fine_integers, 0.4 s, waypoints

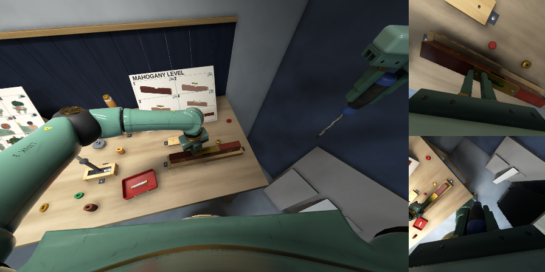R 333 -373 432, 0 -2 -100, -30 -95 2, 29. L 418 17 82, 0 -1 -100, 40 -92 1, 17. Base. Head -4 54. Camera 108 -5 628, 58 -4 -81, -6 -100 0
33350,-37262,43196,30853,-4789,96,2927,41792,1699,8159,30660,6365,40,1691,0,0,0,-631,9497

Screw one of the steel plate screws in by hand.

33353,-37267,43215,30854,-4790,95,0,41782,1667,8142,26543,16727,-31,0,2,-1,0,-644,9492
